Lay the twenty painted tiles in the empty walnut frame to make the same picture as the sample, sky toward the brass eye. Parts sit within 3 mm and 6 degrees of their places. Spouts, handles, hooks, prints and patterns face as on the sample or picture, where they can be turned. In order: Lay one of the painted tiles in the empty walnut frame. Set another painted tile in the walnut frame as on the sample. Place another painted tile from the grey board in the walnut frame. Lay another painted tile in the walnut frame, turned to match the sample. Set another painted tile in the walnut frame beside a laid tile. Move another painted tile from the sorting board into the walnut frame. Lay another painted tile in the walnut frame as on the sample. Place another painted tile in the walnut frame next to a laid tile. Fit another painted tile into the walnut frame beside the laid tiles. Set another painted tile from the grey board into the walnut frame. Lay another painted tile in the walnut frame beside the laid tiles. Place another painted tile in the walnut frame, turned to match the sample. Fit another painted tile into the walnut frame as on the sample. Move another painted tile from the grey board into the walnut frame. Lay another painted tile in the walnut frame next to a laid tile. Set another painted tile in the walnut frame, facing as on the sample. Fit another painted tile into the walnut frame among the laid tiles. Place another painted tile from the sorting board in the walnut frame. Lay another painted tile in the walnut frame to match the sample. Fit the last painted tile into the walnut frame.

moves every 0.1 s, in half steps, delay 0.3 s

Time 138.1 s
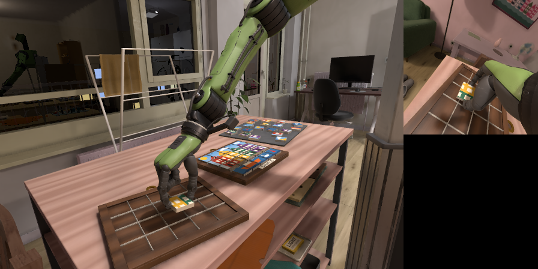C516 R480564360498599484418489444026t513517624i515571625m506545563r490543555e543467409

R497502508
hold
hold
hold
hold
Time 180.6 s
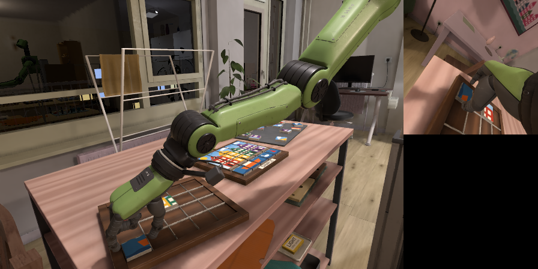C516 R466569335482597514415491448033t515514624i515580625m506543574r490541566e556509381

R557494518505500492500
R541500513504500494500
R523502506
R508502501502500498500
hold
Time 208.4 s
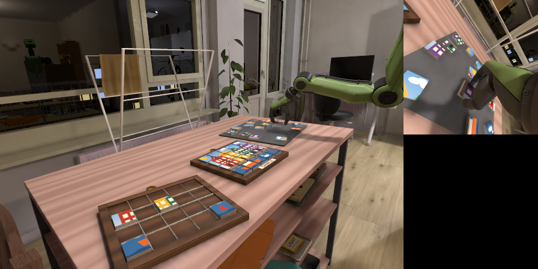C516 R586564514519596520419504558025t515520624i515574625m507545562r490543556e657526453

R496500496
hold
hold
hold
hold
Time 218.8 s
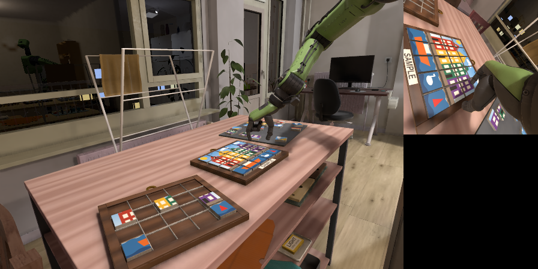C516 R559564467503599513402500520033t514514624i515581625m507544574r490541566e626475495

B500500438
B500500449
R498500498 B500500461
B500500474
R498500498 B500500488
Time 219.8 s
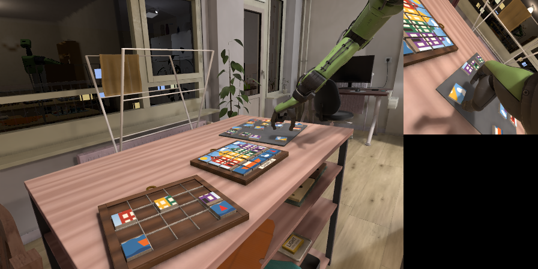C516 R585564488506599512410500544033t514514624i515581625m507544574r490541566e660475499

R498504496
R495510492
R493520490502498502500
R493530490
R496536494
R498536498500500500500
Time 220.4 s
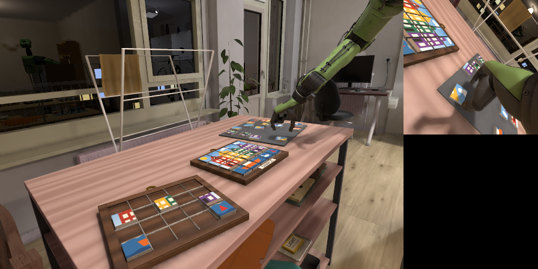C516 R584567487505599513410499544033t514514624i515581625m507544574r490541566e664481495

R498528498
R498518498
R498508500500500500500
hold
hold
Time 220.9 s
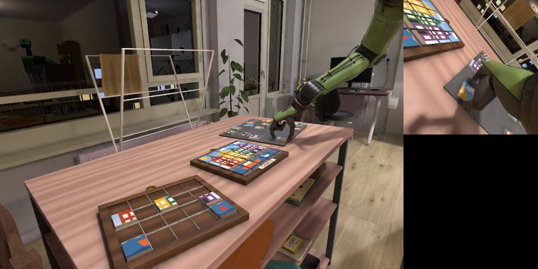C516 R584574486505599513410499543033t514514624i515581625m507544574r490541566e668493486

Rt500504500i500496500
Rt501511500i500488500
Rt501505500i501496500
Rt500499500i500499500
Rt500503499i500495499
Rt501508499i501490499m500500497r500500498
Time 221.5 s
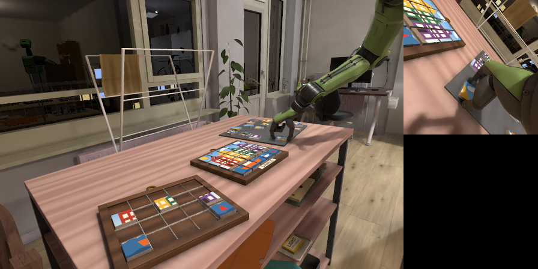C516 R583575486505599513410499543026t515518625i515575626m507544574r490541566e668494486

Rt501512498i502489498r500500497
Ri501490498m500500497r500500497
Rt501513498i501489498m500500497r500500497
Rm500500497r500500497
Rm500500497r500500497
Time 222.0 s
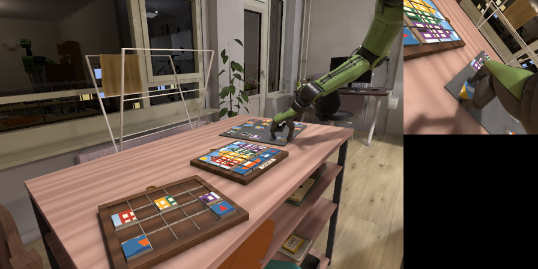C516 R583575486505599513410499543025t515519624i516574625m507544571r490541563e668494486

hold
R500490500m500500497r500501497
R500478500
R498464502502502500500m500500497r500501498
R494458506502506502500
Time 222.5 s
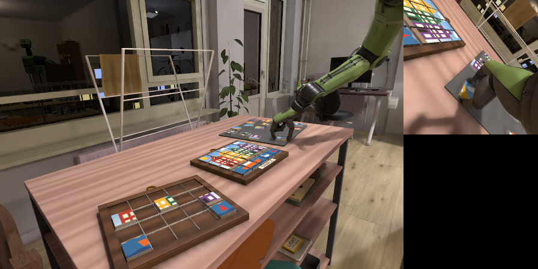C516 R583575486505599513410499543025t515519624i515574625m507544567r490541559e668493486

R485466519504516504500m500501498r500501499
R476480530506524504500
R469488538506532506500
R465490545506536506500
R465492547506538506500
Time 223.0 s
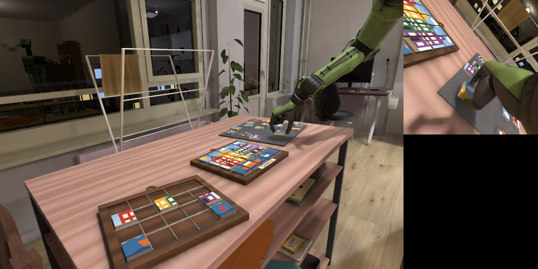C516 R581566489504599515414496550025t515519624i515574625m507544563r490542556e663487492

R463492547504538504500
R465492549504540504500
R466492551502540504500
R468494551502538504500
R468494551500538502500
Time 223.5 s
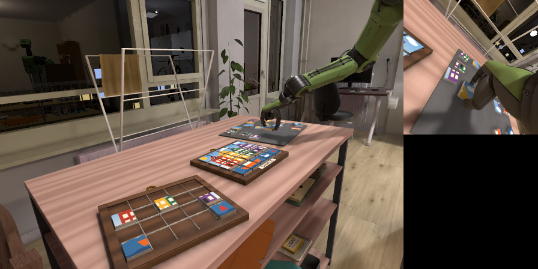C516 R572565501506598518435490576025t515519624i515574625m507545563r490543556e655500486

R470494550500538502500
R470494552498538502500
R472494552498538502500
R476496550496538502500
R478496550496538502500
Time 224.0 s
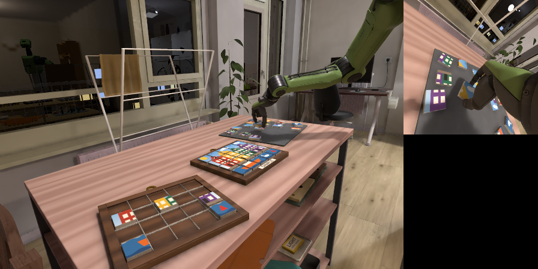C516 R564564514510598516466489594025t515519624i515574625m507545563r490543556e640507481

R482498549494538502500
R485498547494538500500
R487498545492538501500
R491500539492538503500
R495500534492538503500
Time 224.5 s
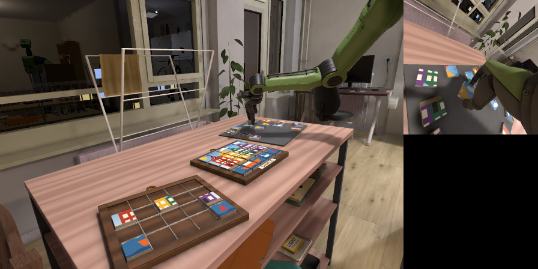C516 R558564527512599507502493600025t515519624i515574625m507545563r490543556e621508479

R500500528492536503500
R502500522492532503500
R503502514494524500500
R502500506496516500500
R502500502498508500500
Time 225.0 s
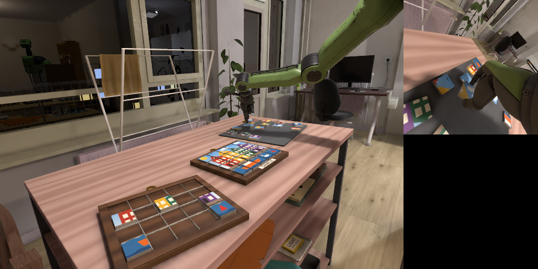C516 R556564536511599495535501594025t515519624i515574625m507545563r490543556e604501478

hold
hold
hold
hold
R500498500
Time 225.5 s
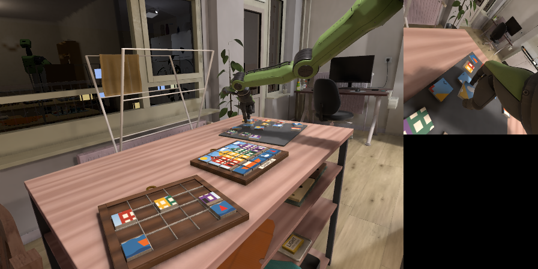C516 R556564537509599490544504590025t515519624i515574625m507545563r490543556e601499478

R502498502
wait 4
B500500505
B500500513
B500500524
R498498498 B500500533
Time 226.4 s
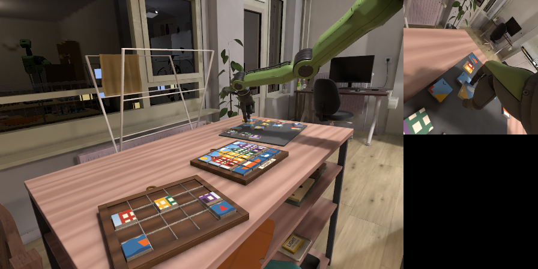C516 R555564537509599491544504590025t515519624i515574625m507545563r490543556e601499478

B500500542
R498498496 B500500551
B500500558
B500500565
B500500570
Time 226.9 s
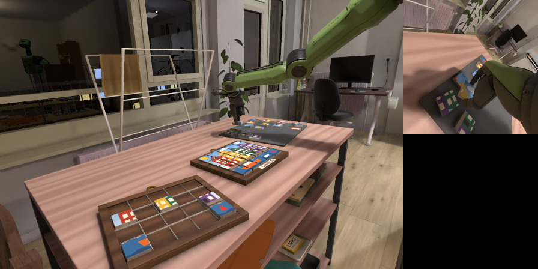C516 R536564523510599492532504595025t515519624i515574625m507545563r490543556e588499470

B500500576
R500498498 B500500579
B500500582
R500500498 B500500583
B500500584
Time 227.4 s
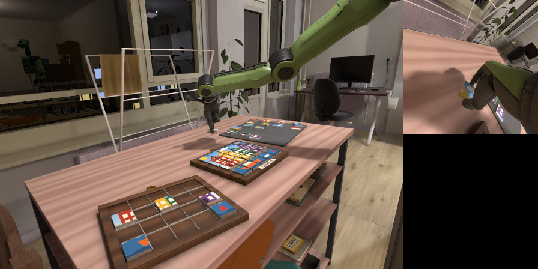C516 R499564482512599495503504600025t515519624i515574625m507545563r490543556e566499450

B500500583
B500500580
B500500577
R500498500 B500500573
B500500568
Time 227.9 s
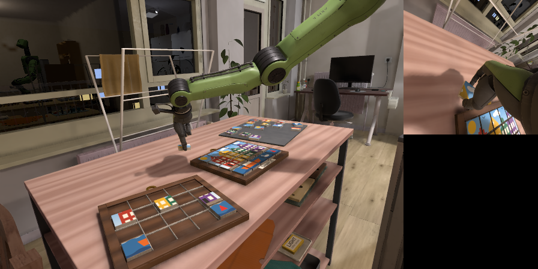C516 R476564436513599499476505597025t515519624i515574625m507545563r490543556e549499420

B500500560
B500500553
R500500502 B500500546
B500500537
R500500502 B500500528
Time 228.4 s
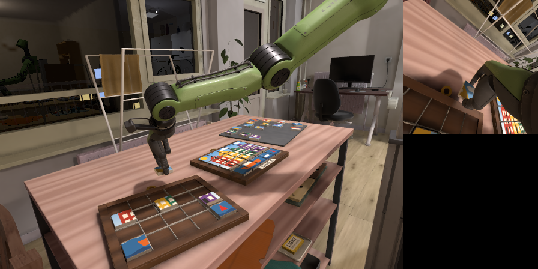C516 R468564392513599502454504588025t515519624i515574625m507545563r490543556e542499394

B500500518
R498500502 B500500508
hold
hold
R500498500
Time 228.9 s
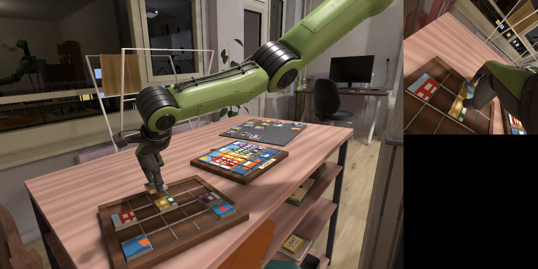C516 R467564375513599503446504584025t515519624i515574625m507545563r490543556e541499384

hold
hold
hold
R501502508500500498500
R499504516502502496500
R497510520502502494500
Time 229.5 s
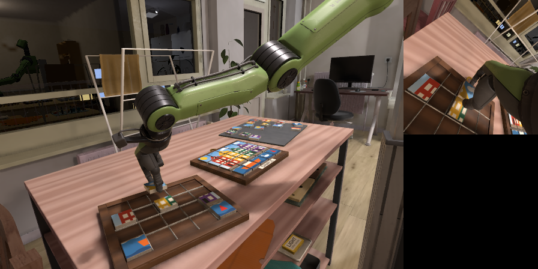C516 R467564376513599503446504584025t515519624i515574625m507545563r490543556e541499384

R497518520
R499524514498500498500
R500522506
R502516500
R502512500498500502500
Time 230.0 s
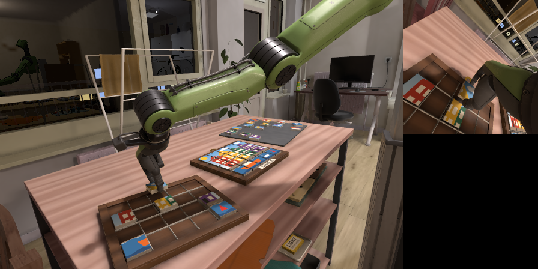C516 R467568381516599503447506584025t515519624i515574625m507545563r490543556e540497383

R500506500
hold
hold
hold
hold
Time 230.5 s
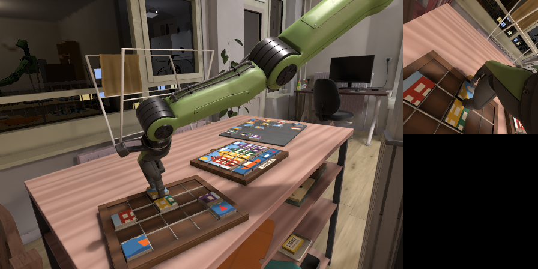C516 R467571380516599502447507584025t515519624i515574625m507545563r490543556e540497382

hold
R502500498
hold
hold
hold
R502498500500500498500
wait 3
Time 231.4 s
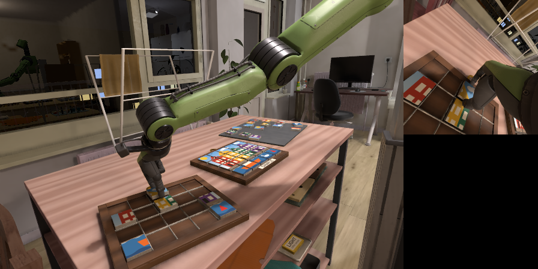C516 R467571380516599502447507584025t515519624i515574625m507545563r490543556e540497382

Rt500506499i500494499
Rt499500500i500499500
Rt500498500i500501500
Rt500497500i500503500
Rt500497500i500504500
R502500500t500496500i500504500m500499503r500499502
Ri500503500m500499506r500499505
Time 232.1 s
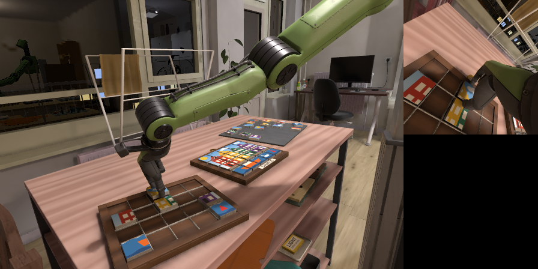C516 R467571380517599502447507584028t515517624i515575625m507545563r490543556e540497382

Rm500500506r500498506
Rm500500506r500498506
Rm500500505r500499505
Rm500500504
hold
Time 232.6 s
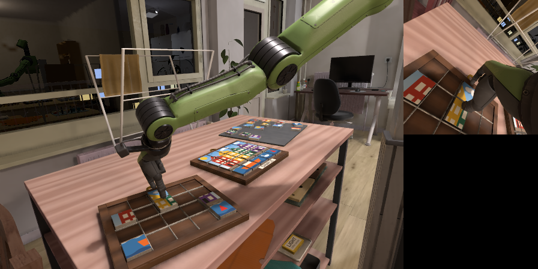C516 R467571380517599502447507584034t515513624i515580625m507544570r490540563e540497382

hold
R500492500502500500500
R500484500
R504474502506502498500
R514468505510500495500m500500501
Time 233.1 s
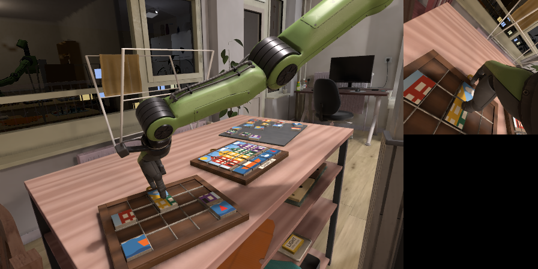C516 R467570380517599503447507584034t515513624i515580625m507544574r490540566e540497382

R537474511516500495500
R558486520520498493500
R558496520518498493500
R543500515512498495500
R525502506506500498500
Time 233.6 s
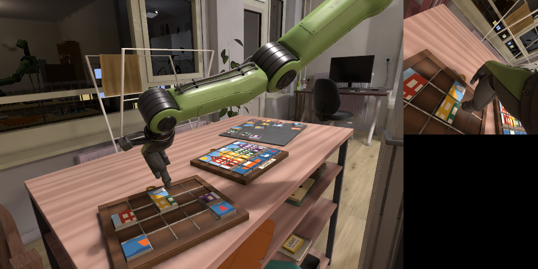C516 R474564383520597513447500585034t515513624i515580625m507544574r490540566e543501389

R508502501502500498500
hold
hold
hold
B500500496
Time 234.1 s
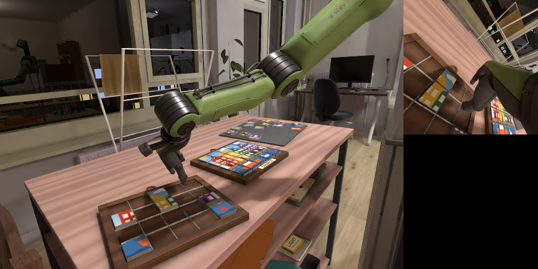C516 R480564385522596519446496584034t515513624i515580625m507544574r490540566e546504393

B500500489
B500500479
R500500502 B500500470
R500500504 B500500462
B500500455
B500500448
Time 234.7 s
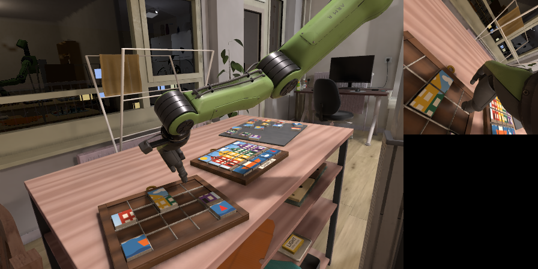C516 R481564394523596518450496587034t515513624i515580625m507544574r490540566e547504399

R500500500500500500500 B500500441
R500500502 B500500435
B500500430
B500500426
B500500422
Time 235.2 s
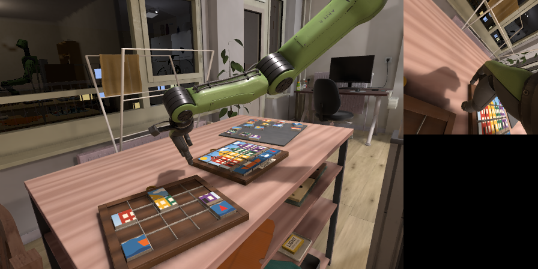C516 R487564429527596513469496595034t515513624i515580625m507544574r490540566e553504420

B500500419
B500500416
B500500415
B500500415
B500500416
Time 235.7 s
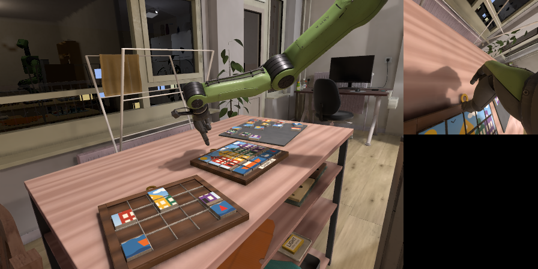C516 R509564474529596505497496600034t515513624i515580625m507544574r490540566e569504447

B500500417
B500500419
B500500422
B500500426
B500500431
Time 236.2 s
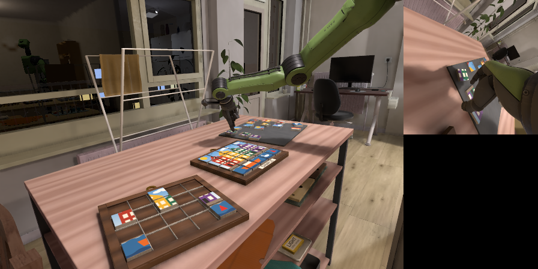C516 R541564511529596496525496597034t515513624i515580625m507544574r490540566e594504469

B500500437
B500500443
B500500450
R500498498 B500500458
B500500465
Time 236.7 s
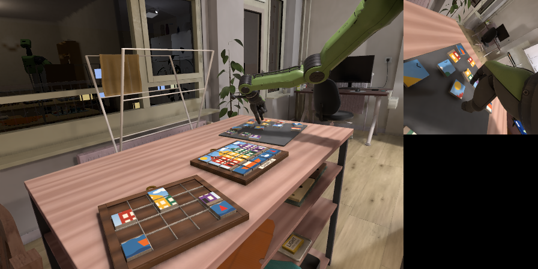C516 R578564535527596489549496587034t515513624i515580625m507544574r490540566e618504481

B500500473
R500500498 B500500482
R498500498 B500500491
hold
R498498498
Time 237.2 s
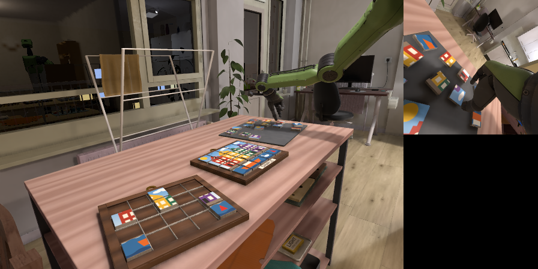C516 R600564544526596485560496580034t515513624i515580625m507544574r490540566e630504485

hold
hold
hold
R494504498502498502500
R486510495502498506500
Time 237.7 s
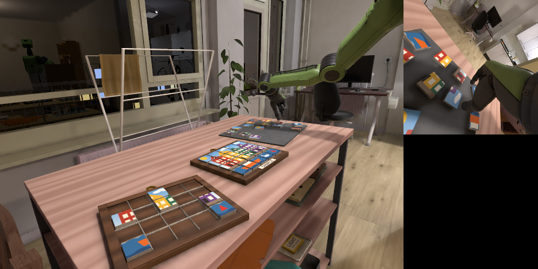C516 R601564544525596485561496579034t515513624i515580625m507544574r490540566e631504485

R481520493505498508500
R483530493505496510500
R490536497503496508500
R496536498500498506500
R498528500498500504500
R500518500
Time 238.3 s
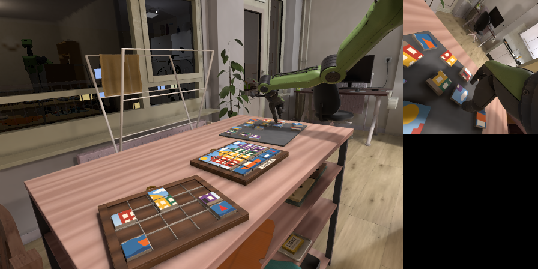C516 R598570543519597488559498581034t515513624i515580625m507544574r490540566e631506483

R500508500500500502500
hold
hold
Rt500504500i500496500
Rt500512500i500489500
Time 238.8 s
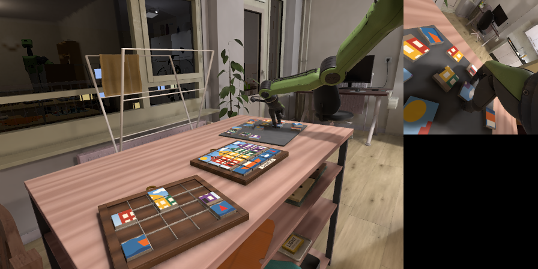C516 R597575543517598488559500581034t515513624i515580625m507544574r490540566e630507482

Rt500505500i500496500m500500499
Rt501508499i501492499m500500497r500500498
R500500500t501511498i501489498r500500497
Rm500500497r500500497
Rt500512498i501488498m500500497r500500497
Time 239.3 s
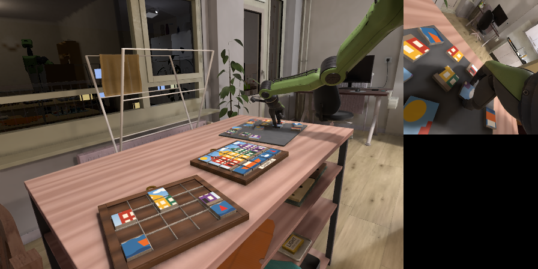C516 R597575543517598488559500581027t515518625i515575626m507544574r490540565e630507482

Rm500500497r500500497
Rm500500497r500500497
R500498500t501511498m500500497r500501497
R500490500500500498500
R498478498m500500497r500501498
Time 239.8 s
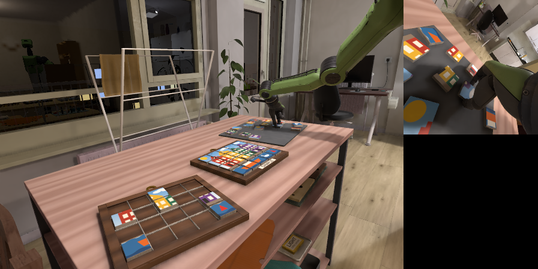C516 R597575543517598488559500581025t515519624i515574625m507544568r490540560e630507482

R496464496502498496500
R490456495500494496500
R477462488496486498500m500501498r500501499
R462476479494476500500
R452488471490468503500
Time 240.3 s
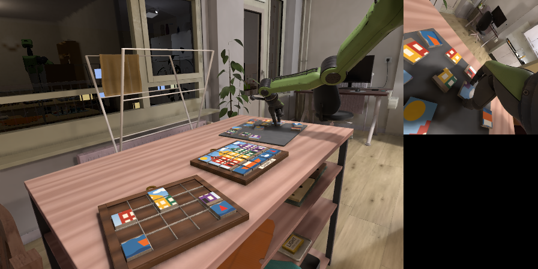C516 R597569543519598489558498582025t515519624i515574625m507544565r490542557e631506483

R445490466488466503500
R443490462488464503500
R443492460490462503500
R445494458490462503500
R445492458490464503500
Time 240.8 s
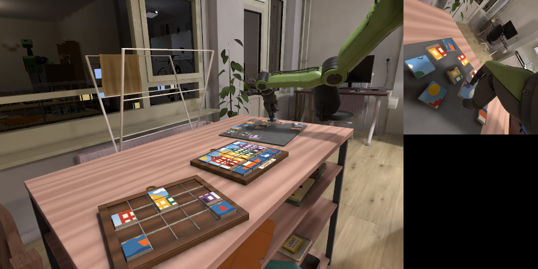C516 R586564536522597487536505593025t515519624i515574625m507545563r490542556e630508481

R445492456490464503500
R444494452490462503500
R446494450492462503500
R446494450492462503500
R446494450492462503500
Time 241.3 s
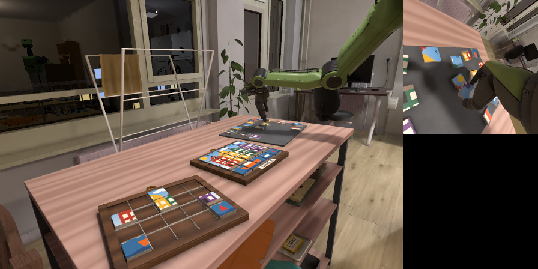C516 R572562525524596486502514599025t515519624i515574625m507545563r490542556e627512476

R446496450494462502500
R446496448494462504500
R448496446494462502500
R448498446494462502500
R448500446494464502500
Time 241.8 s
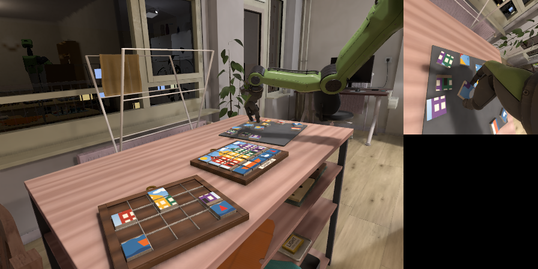C516 R558561512527596489467520592025t515519624i515574625m507545563r490542556e623515469

R446498446496462504500
R446498444496462504500
R448500444496462504500
R448502444498462502500
R448502442498462502500
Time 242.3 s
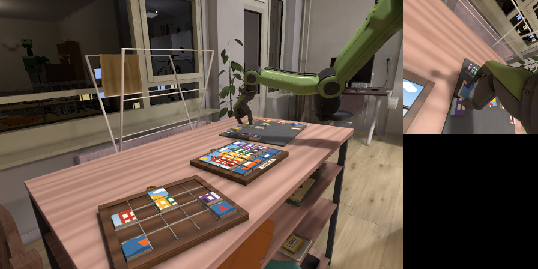C516 R544560498527596495437522574025t515519624i515574625m507545563r490542556e616517461

R447504440498462504500
R447504440500462504500
R447504440500462504500
R447504438502462504500
R447504438502462504500
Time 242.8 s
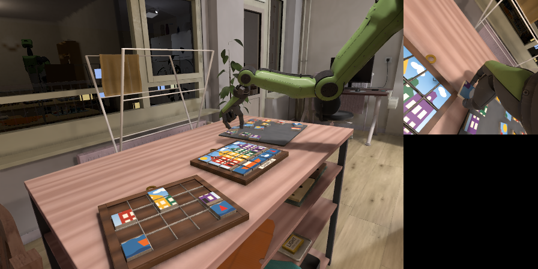C516 R530561483526597503415521548025t515519624i515574625m507545563r490542556e608518451

R451506435502462504500
R451506433502462504500
R453506431504462504500
R455506431504462504500
R457506431504464504500
